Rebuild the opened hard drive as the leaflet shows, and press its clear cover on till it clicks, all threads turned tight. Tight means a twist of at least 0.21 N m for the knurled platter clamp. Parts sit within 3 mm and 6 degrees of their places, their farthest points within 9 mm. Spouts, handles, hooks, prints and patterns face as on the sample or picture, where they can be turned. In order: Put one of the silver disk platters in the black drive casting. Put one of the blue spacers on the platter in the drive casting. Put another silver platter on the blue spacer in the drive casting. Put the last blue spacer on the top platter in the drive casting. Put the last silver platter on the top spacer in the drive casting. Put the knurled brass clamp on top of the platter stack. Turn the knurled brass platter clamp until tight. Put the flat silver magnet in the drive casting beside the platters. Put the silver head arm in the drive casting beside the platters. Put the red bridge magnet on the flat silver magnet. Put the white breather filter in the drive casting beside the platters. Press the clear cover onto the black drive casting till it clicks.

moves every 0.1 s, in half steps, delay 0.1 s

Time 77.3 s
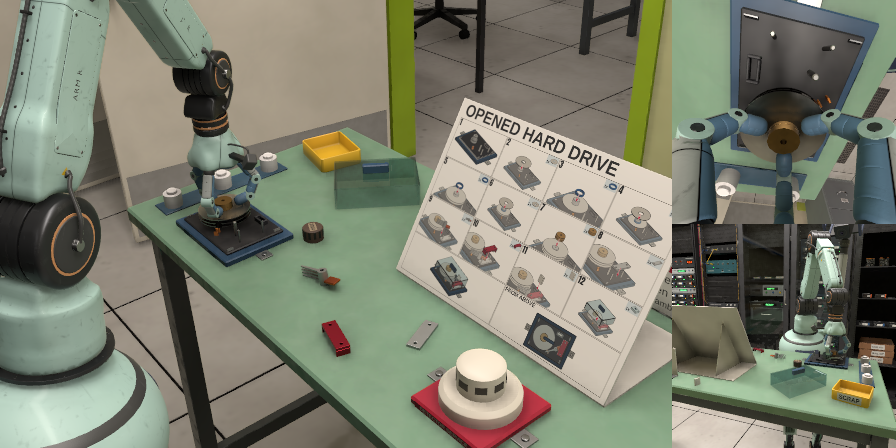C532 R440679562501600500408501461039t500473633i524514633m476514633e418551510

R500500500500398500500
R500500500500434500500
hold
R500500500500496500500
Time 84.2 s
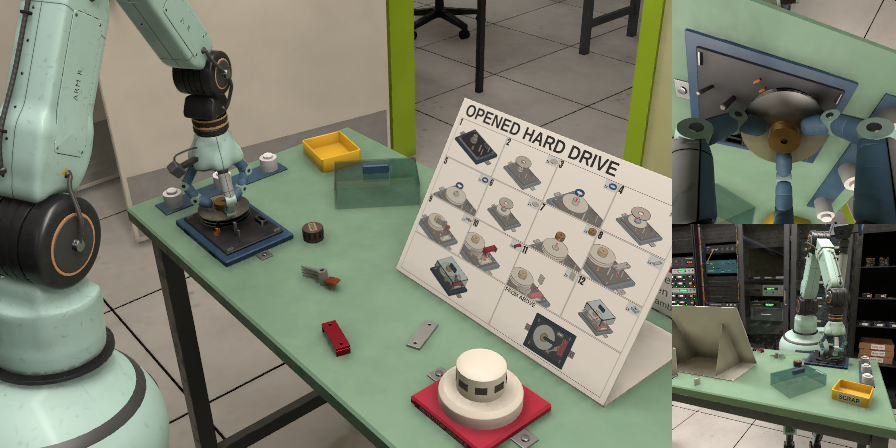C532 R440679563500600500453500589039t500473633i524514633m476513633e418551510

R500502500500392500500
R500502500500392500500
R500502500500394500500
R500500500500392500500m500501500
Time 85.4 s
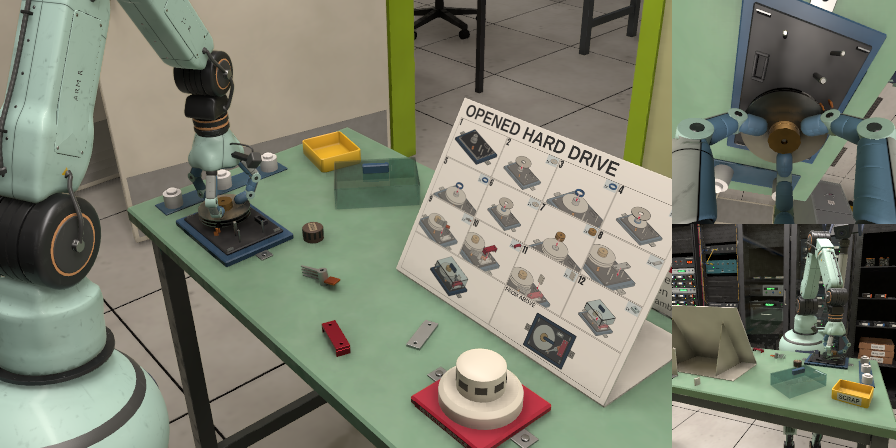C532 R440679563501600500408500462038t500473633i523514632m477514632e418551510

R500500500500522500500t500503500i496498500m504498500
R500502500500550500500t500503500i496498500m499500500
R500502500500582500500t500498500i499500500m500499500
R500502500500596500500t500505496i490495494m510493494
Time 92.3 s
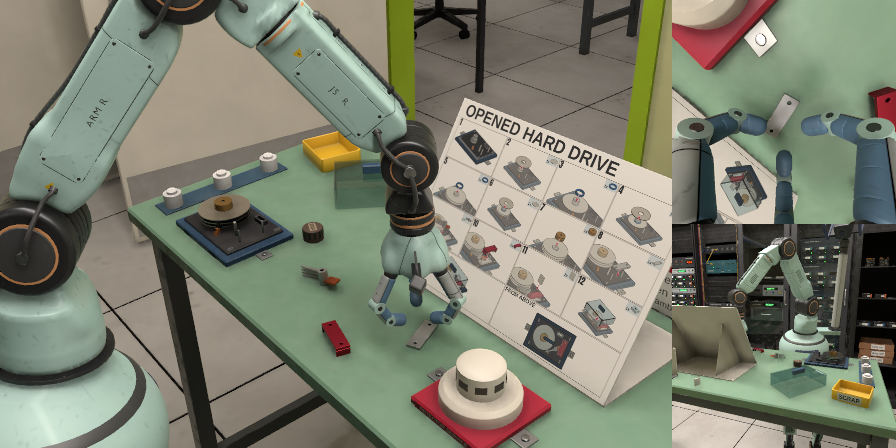C532 R518681478503600498415504553040t500472633i524514633m476514633e453558483

R500538500
R500536500
R497528501
R500516500
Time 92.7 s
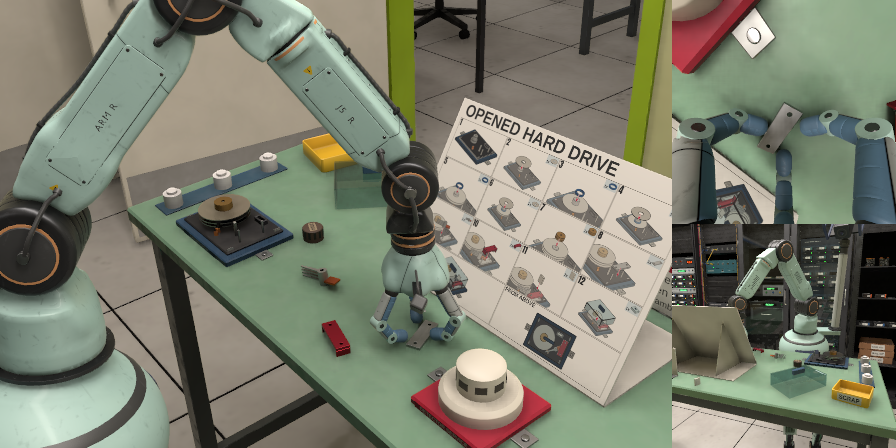C532 R518689478503600498415504552037t500473633i523513633m477513633e457562483

R500510500
R500508500i501501501
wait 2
Rt500505500i497498501m503498501
hold
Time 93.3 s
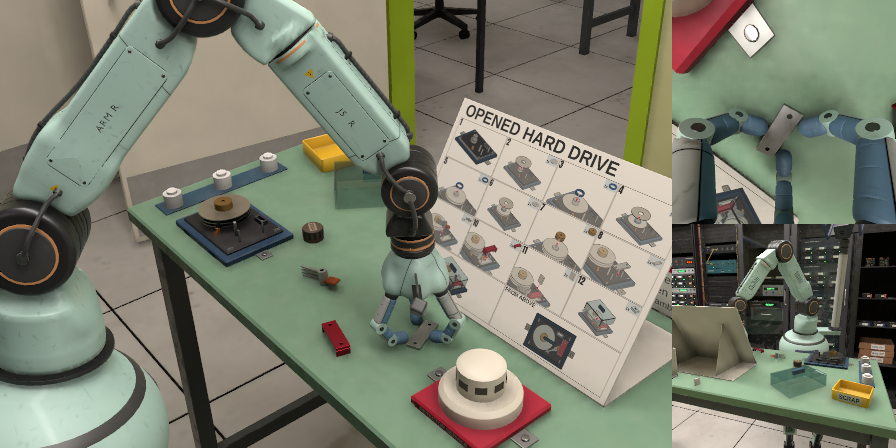C532 R518689479503600498415504552036t500473633i522513631m478513632e458562483

Rm503498501
Rt500499500i497498501m503498501
Ri497498501m503498501
Ri501501501m503498501
Rm503498501
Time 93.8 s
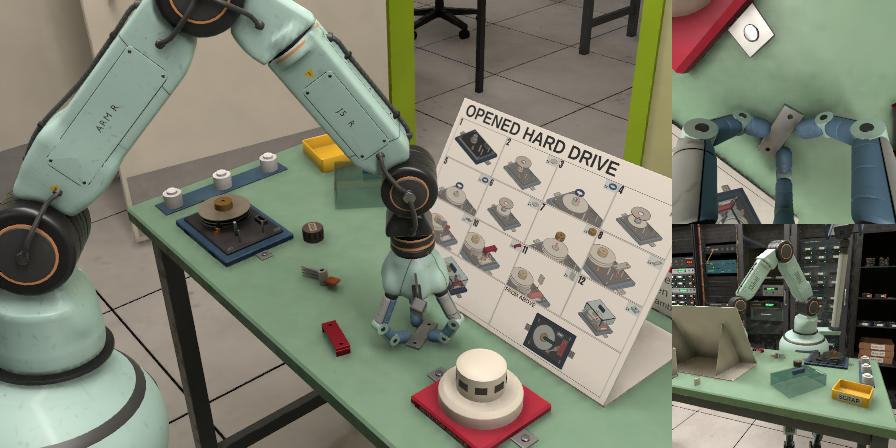C532 R518689479503600498415504552028t500476633i518510632m482511632e458562483

Rm503498501
Rt500501500i500500501m499500501
Rt500503499i497498499m501499499
R499506497500500500500t500505498i494497498m503498498
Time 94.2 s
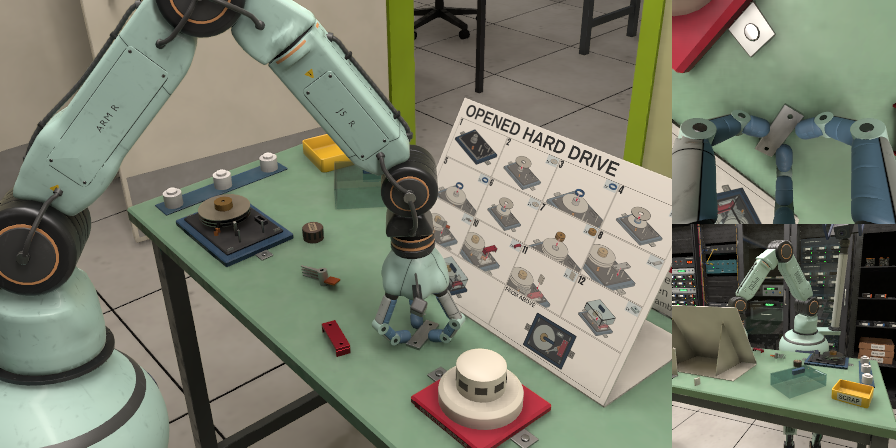C532 R518689479503600498415504552027t500476632i519511631m484509632e458562483

Rt500506497i494496497m505497497
hold
Rt500506498m504495498
Ri498496499
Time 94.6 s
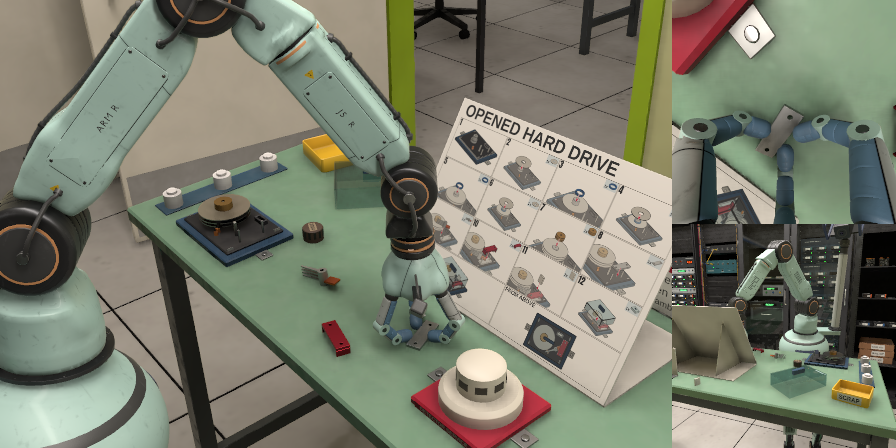C532 R518690478504600498415504552022t500477631i514510630m487510630e458563483

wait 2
R498498499
R498490499t500505498i500496499m501495499
R500478500
R500470500i499498499m501497498
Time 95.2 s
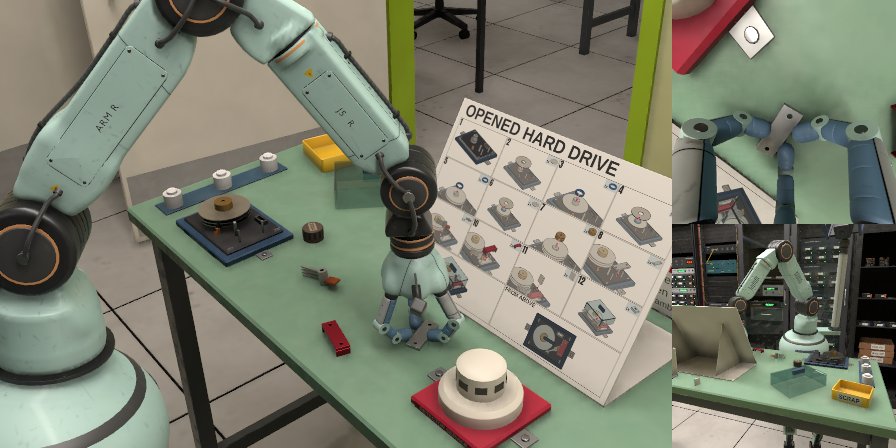C532 R518689478504600498415504552021t500477632i514510630m487510631e457562483

R500480500t500505498
R500494500m501497499
hold
hold
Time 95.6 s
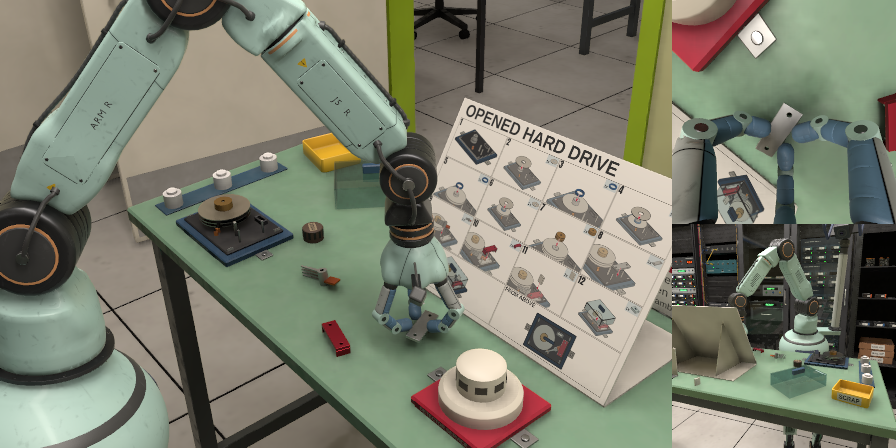C532 R518685478504600498415504552021t500477633i514510630m487510631e455560483

R487494514502522501500
R474490528502546501500
R466488535502560501500
R463486538502568501500i500498500
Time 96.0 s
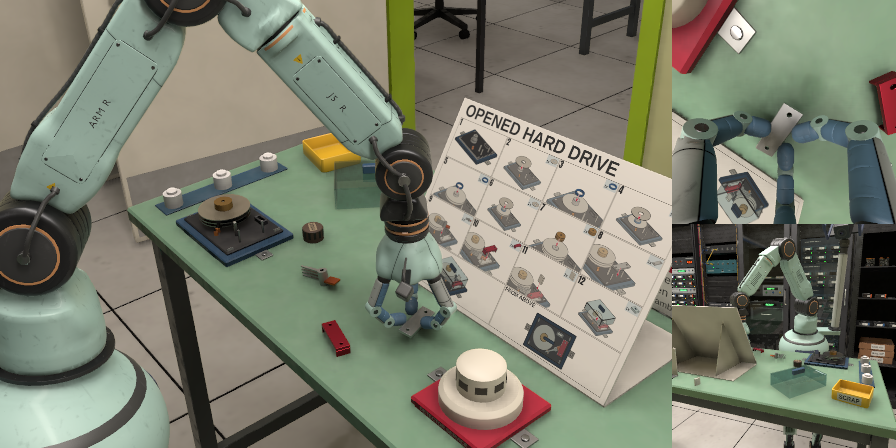C532 R515684481503600499424503565021t500477633i514510630m487510631e453559484

R459486541502572501500
R459486541504572502500
R461486542503574503500
R461486542503574503500
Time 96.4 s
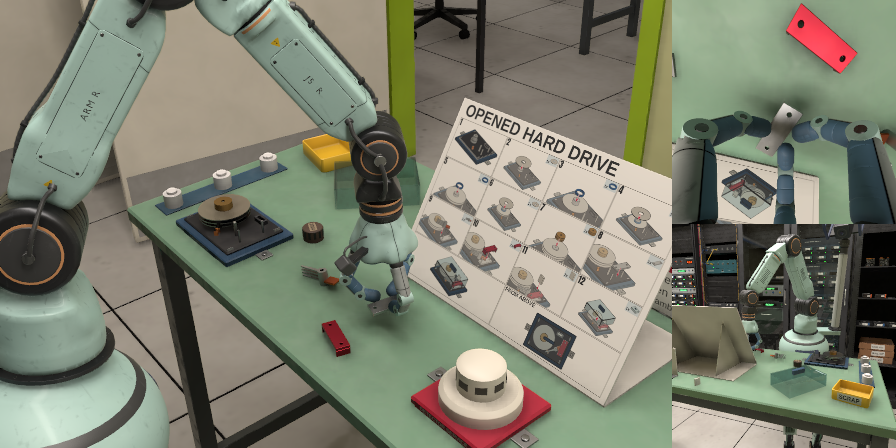C532 R506681490502600499467502594021t500477633i514510631m487510631e446555487

R459486541503574503500
R459486541503572503500
R459488543503572503500
R461490542503572503500
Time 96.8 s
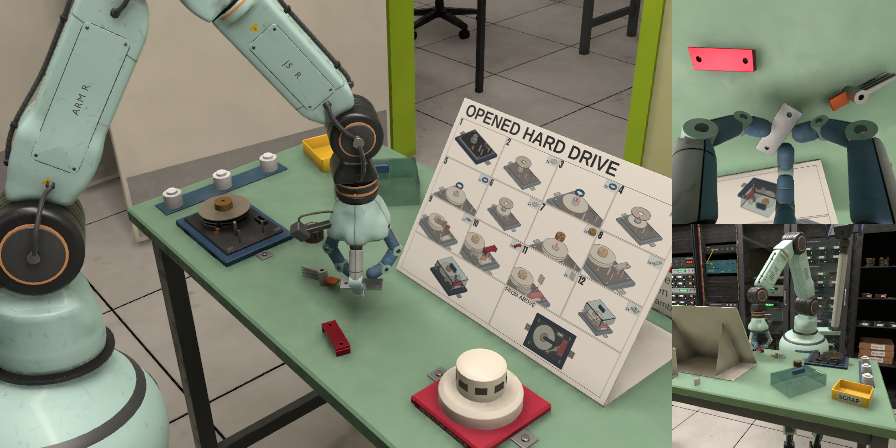C532 R498678499500600500521500598021t500477633i514510631m487510631e440552490

R459492541502572505500
R459494541504572506500
R459496543504574506500
R459498543502574505500
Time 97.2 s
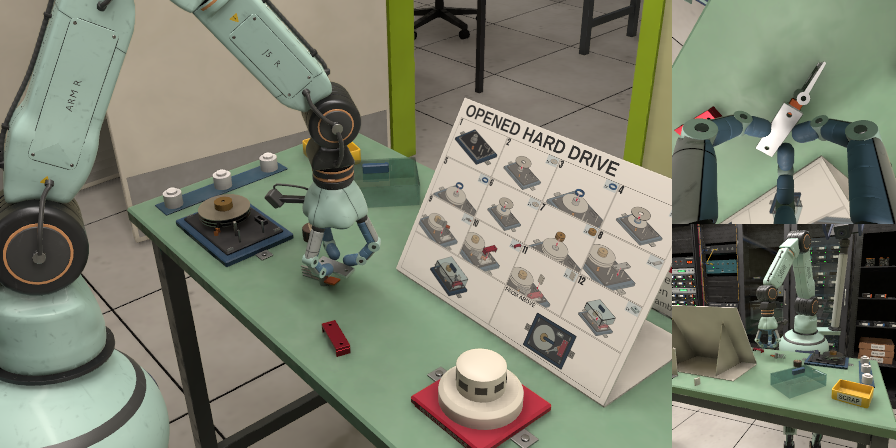C532 R489676508498600502568500573021t500477633i514510631m487510631e434549491

R459500541502572505500
R459500541504572506500
R459500541504572506500
R459500543503574508500
